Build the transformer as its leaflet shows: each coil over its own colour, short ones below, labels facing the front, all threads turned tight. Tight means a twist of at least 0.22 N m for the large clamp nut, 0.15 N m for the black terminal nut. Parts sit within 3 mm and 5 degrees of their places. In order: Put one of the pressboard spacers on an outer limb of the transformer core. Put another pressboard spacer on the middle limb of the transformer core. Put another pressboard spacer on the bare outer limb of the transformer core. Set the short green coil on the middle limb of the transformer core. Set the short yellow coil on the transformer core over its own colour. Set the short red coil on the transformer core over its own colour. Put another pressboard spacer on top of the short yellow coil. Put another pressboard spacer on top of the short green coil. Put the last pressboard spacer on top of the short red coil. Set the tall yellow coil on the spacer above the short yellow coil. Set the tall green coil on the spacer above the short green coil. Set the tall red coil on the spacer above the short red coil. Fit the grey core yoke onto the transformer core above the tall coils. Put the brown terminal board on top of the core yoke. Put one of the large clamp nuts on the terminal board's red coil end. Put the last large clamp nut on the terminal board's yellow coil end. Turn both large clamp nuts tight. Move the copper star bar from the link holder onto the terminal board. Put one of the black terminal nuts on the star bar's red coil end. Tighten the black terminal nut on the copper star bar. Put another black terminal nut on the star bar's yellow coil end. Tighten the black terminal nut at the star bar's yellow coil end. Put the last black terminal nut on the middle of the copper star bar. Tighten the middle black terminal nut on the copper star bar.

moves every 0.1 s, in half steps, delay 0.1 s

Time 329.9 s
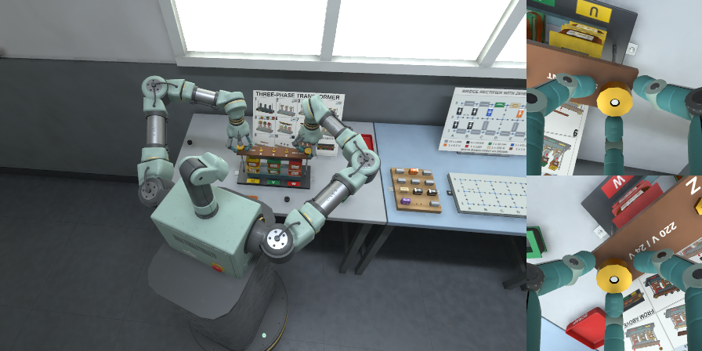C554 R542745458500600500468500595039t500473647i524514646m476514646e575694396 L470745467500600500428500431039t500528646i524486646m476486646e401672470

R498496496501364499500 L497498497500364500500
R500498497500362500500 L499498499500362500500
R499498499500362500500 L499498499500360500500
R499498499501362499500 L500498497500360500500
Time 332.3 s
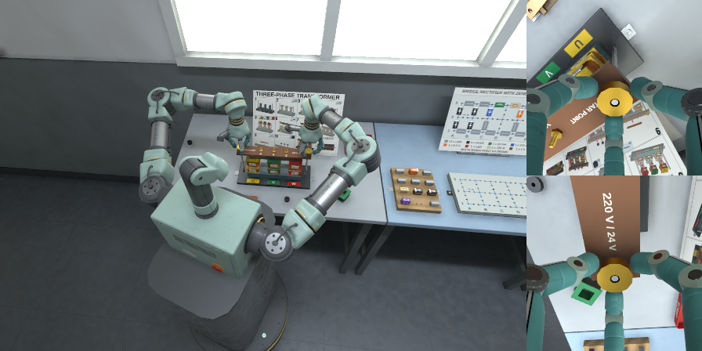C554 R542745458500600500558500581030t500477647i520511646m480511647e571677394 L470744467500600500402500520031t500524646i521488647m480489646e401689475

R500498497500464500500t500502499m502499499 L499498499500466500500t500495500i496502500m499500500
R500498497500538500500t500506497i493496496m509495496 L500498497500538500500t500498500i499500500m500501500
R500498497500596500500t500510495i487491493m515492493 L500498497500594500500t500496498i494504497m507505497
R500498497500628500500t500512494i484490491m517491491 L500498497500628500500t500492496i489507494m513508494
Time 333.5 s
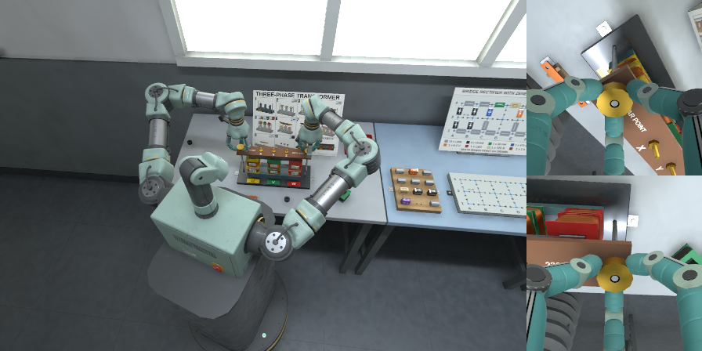C554 R542745458500600500576500435025t500479646i518509646m483510646e572679394 L470745467500600500528500596025t500520646i518490646m482490646e400683473

R500496494500638500500 L498496496500638500500
R500496494500638500500 L498496496500638500500
R498496496500640500500 L498496496500640500500
R498496496500640500500 L498496496501640499500i486507493m517508491
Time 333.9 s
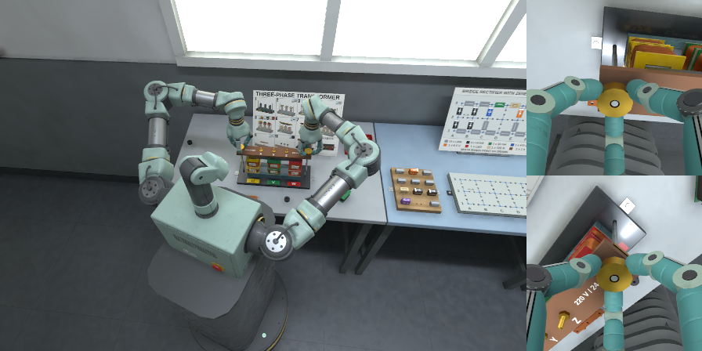C554 R542745458500600500498500400025t500479646i518509646m482509646e573681394 L470745467500600500592500538025t500521646i518490646m482490646e400680472

R497496494500640500500e503528508 L500496497500638500500
R497496494501638501500 L500496497500638500500
R497496494501638501500 L500496497500638500500
R497496494499638501500i484494492m515493492 L497496497501640499500
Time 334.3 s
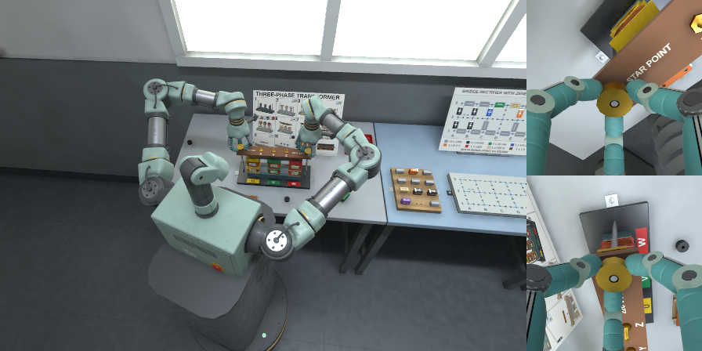C554 R542745458500600501421501439025t500479646i518509646m482509646e574685395 L470745467500600500588500452025t500520646i518490646m483490646e401677471

R496496496499638501500 L497496497501640499500
R497496497499638501500 L499496499500638500500
R496496496500640500500 L499496499500638500500e508484494
R497496497500640500500 L499496499500638500500
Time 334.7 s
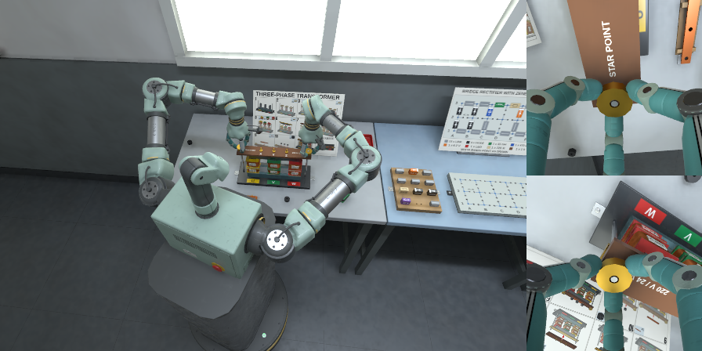C554 R542745458500600501403500523025t500479646i517510646m482510646e575689395 L470745467500600500518500402025t500521646i518490646m483490646e400675471

R497496497500638500500t500509496i488495494m512494494 L499496499500638500500t500491496i489506495m512507494
R497496497499638501500t500503499i496498498m504498498 L499496499500638500500t500497499i496502499m504502499
R497496497499630501500t500499500i501500500m499500500 L500496497500632500500t500501500i501500500m499500500
R497498497500590500500t500497500i502501500m498500500 L500496497500590500500t500502500i502499500m498499500
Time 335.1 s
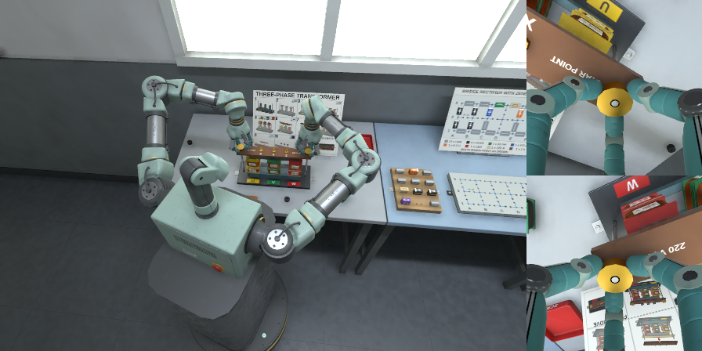C554 R542745458500600500457500590026t500479646i518511646m481511647e575693396 L471745467500600500435500424026t500522646i519490646m482490646e401673470

R499498499t500496500i502501500m497501500 L497498497500544500500t500503500i503498500m498498500
R499498499t500495500i503502500m497501500 L499498499t500503500i503498500m498498500
R499498499500502500500i503502500m497502500
Ri503502500 Li502499500m497498500
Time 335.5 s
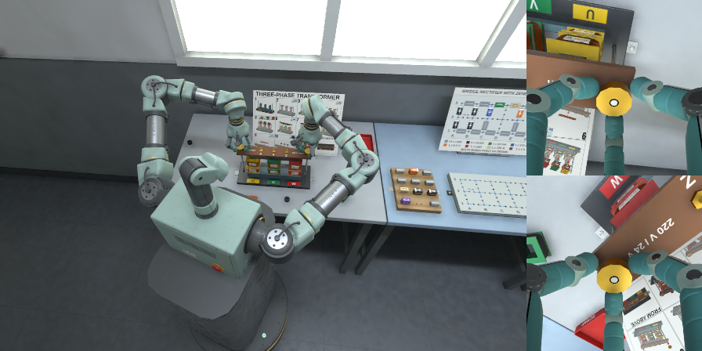C554 R542745458500600500485500599034t500474646i521512646m478512647e575695397 L470745467500600500415500447033t500525646i521488646m479488647e401672469

Rt500499500 Lt500501500i502499500
R500498497500492500500 L498498496500490500500t500501500
R500498497500450500500 L497498497500450500500t500501500i501499500
R500496497500404500500 L499498499500404500500t500501500
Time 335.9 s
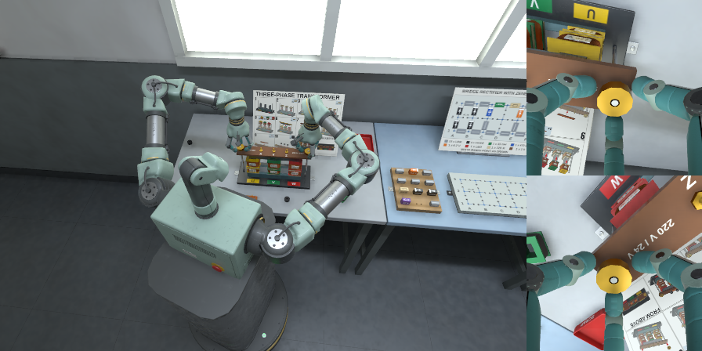C554 R542745458500600500481500598038t500473646i523513646m476514647e575695397 L470745467500600500418500443037t500527646i523487646m477487647e401672469

R499496499501372501500 L499498499500374500500
R498496496500364500500 L500496497501364499500
R498498496501362499500 L499496499501362499500
R500496497501362499500 L497498497500360500500
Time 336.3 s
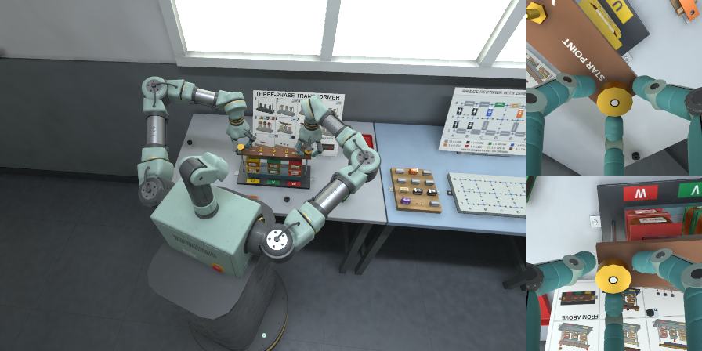C554 R542745458500600500417500556038t500473646i523513646m476514647e575691396 L470745467500600500483501402038t500527646i524486646m477486647e401673470

R499498499500362500500 L497498497500360500500
R499498499500362500500 L500498497500362500500
R500498497500362500500 L499498499500362500500
R500496497500362500500 L500498497500362500500e502510504
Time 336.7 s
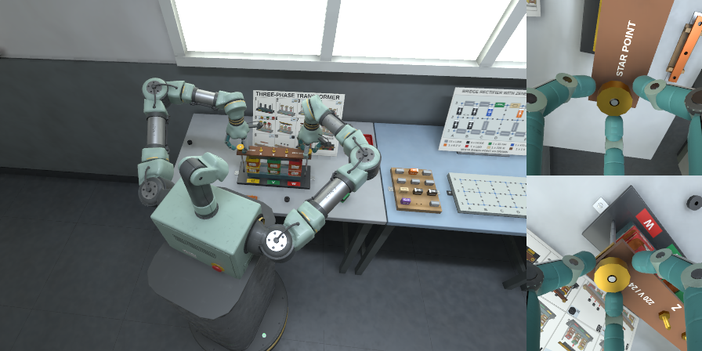C554 R542745458500600500405500470038t500473646i523513646m476514647e574687395 L470745467500600500566500425038t500527646i524486646m477486647e401676471

R500496497501362499500 L498498496500362500500
R500498497501362499500 L498496496500362500500
R500498497501360499500 L499498499500362500500
R500498497500362500500 L499498499501362499500
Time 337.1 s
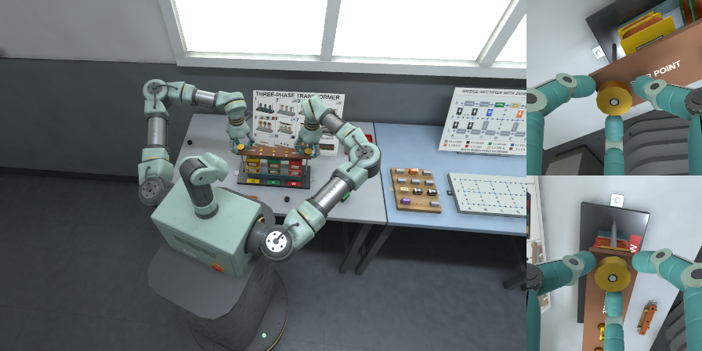C554 R542745458500600501463501407038t500473646i523513646m476514647e574684394 L470745467500600500600500504038t500527646i524486646m477486647e400677472

R499496499500362500500 L500498497500362500500
R499496499500362500500 L500498497500362500500
R499496499500362500500 L500498497500362500500
R500498497500362500500 L500498497500362500500
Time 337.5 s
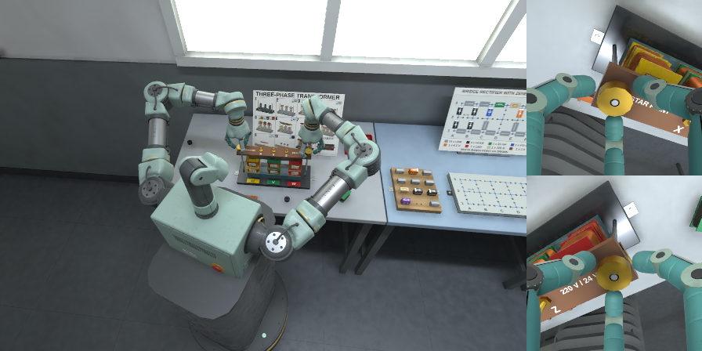C554 R542745458500600500549500413038t500473646i523513646m476514647e573681394 L470745467500600500560500580038t500527646i524486646m477486647e400681473

R500498497501362499500 L500498497500362500500
R500498497501360499500 L500498497500360500500
R499498499500360500500 L500498497500360500500
R499498499500362500500 L500498497500362500500e504514504
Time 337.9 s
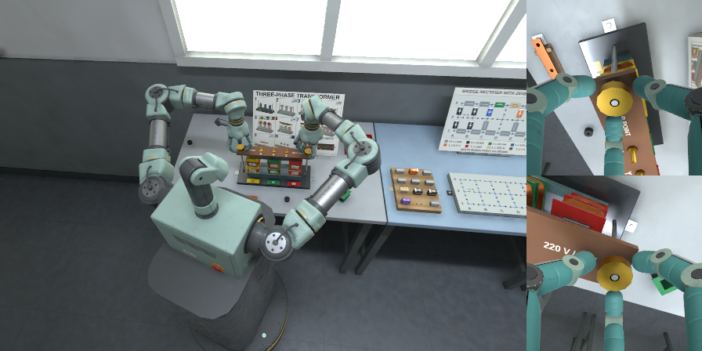C554 R542745458500600500599500484038t500473646i523513646m476514647e572679394 L470745467500600500475500597038t500527646i524486646m477486647e400684474

R499496499500362500500 L499498499500362500500
R499496499500362500500t500504500i497499500m504498499 L499496499500362500500t500496500i497502500m503502500
R499496499500362500500i496498500m505497499 L499496499500362500500i496502500m504503500
R497498497500370500500t500504500m505497500 L500498497500370500500t500496500
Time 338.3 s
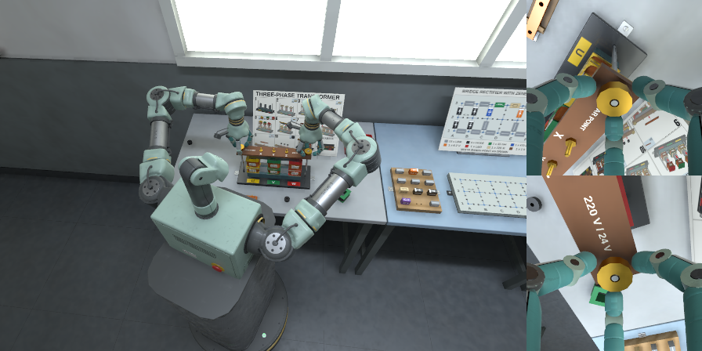C554 R542745458500600500575500566035t500475646i522513646m478513647e571677394 L470745467500600500409500541035t500525646i523487646m478487647e400687474

R497498497501412499500t500504500i496498500m504498500 L501498499500410500500t500496500i496502500m504502500
R498498496500466500500t500504500i496498500m504498500 L500498497500466500500t500496500i496502500m504502500
R500498497500538500500t500504500m500501499 L499498499500538500500t500498500i496502500m504502500
R501498499500594500500t500502499i497498499m506498498 L497498497500596500500t500497498i497502498m504502498
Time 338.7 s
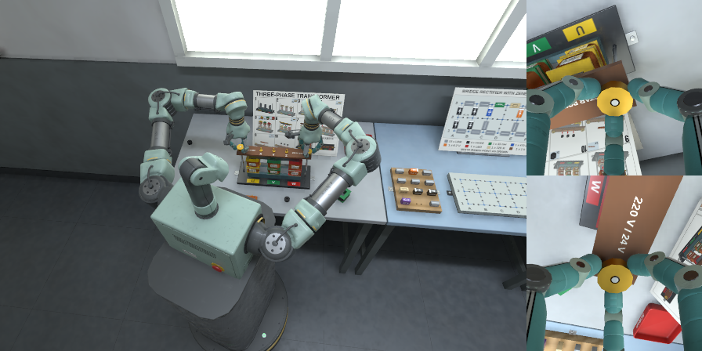C554 R542745458500600500537500593028t500479647i519511647m480511647e571676394 L470745467500600500400500496028t500522647i519489647m481489647e401690475

R501498499500628500500t500507497i490495495m511493495 L499498499500628500500t500492496i491506495m510506494
R501498499500638500500t500508496i487494494m513491494 L500498497500638500500t500488494i486510491m516509491
R500498497500638500500t500510495i485495492m513491493 L500498497500638500500t500488495i485511492m517509491
R498498496500638500500t500511495i483495492m514490493 L498496496501638499500m516509492
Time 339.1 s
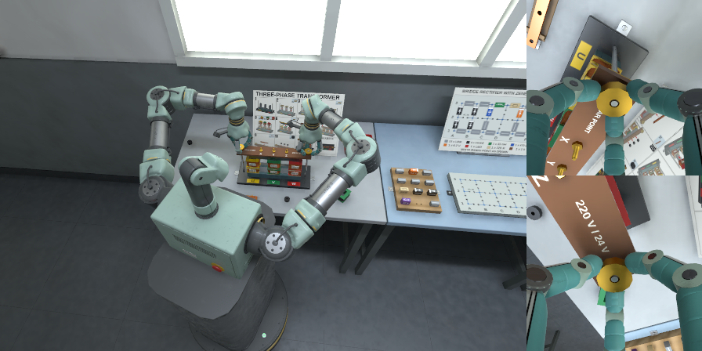C554 R542745458500600500592500539025t500480646i519508646m482511646e571678394 L470745467500600500427500568025t500521646i518489646m482490646e400687474

R500496494501638501500i483495492m515490492 L500496497501638499500
R500496494501640501500i483496492 L499496499500640500500
R500496494500640500500i482496492m514489492 L499496499501640501500m516508492
R500496494500640500500 L500496497501638501500
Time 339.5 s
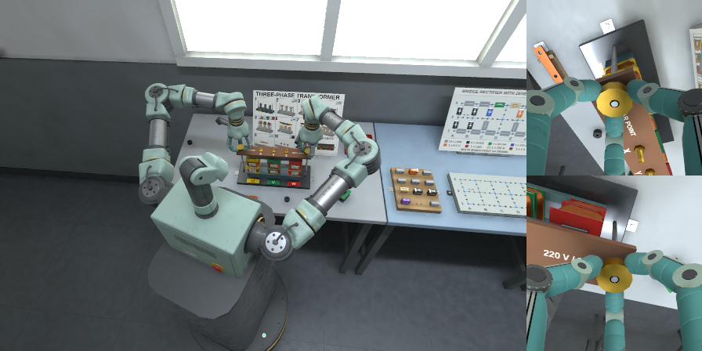C554 R542745459500600501588501453024t500480646i519508646m482511646e572679394 L470745467500600500507500600025t500521646i518489646m482490646e400683473

R497496494500638500500 L498496496500638500500
R497496494500638500500 L498496496500638500500
R497496494499638501500 L499496499500640500500
R497496494499640501500 L499496499500640500500
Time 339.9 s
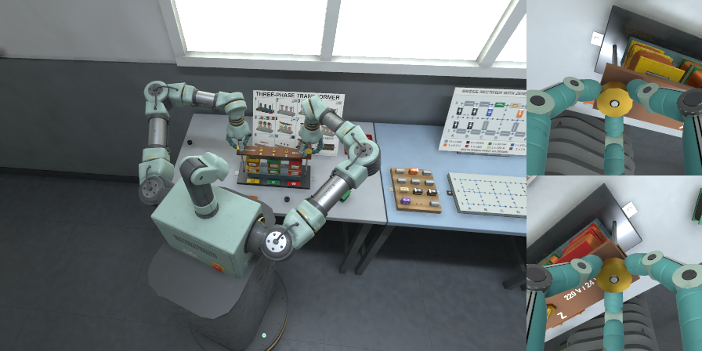C554 R542745459500600500519500402024t500480646i518509646m482510646e573681394 L470745467500600500582500557025t500521646i518489646m483490646e400680472

R497496494500640500500 L499496499500638500500
R496496496500638500500i483497492 L500496497500638500500
R496496496500638500500 L500496497500638500500i486511492
R496496496501638501500 L499496499500640500500
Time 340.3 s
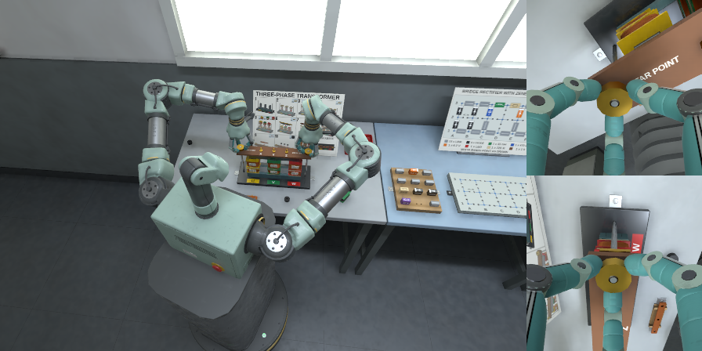C554 R542745458500600500435500424024t500480646i518509646m481509646e574684394 L470745467500600500596500472025t500521646i518489646m483490646e400677472

R496496496500638500500 L499496499500640500500
R496496496499638501500 L500496497500638500500
R496496499499640501500 L500496497500638500500
R496496499500640500500 L500496497500638500500
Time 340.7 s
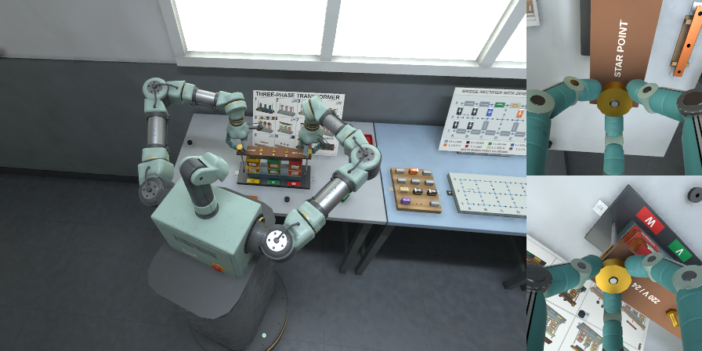C554 R542745458500600500400500502024t500480646i517509645m481509646e574687395 L470745467500600500538500408025t500521646i518489646m483490646e401675471

R497496497500638500500 L500496497500640500500
R499496499500638500500t500509496i488497495m512494495 L500496497500640500500t500491496i489508494m512507494
R499496499501638501500t500503499i496499499m504498499 L500496497500638500500t500497499i496503498m504502498
R499496499500632500500t500499500i501500500m499500500 L500496497500630500500t500501500i501500500m499500500e507488496
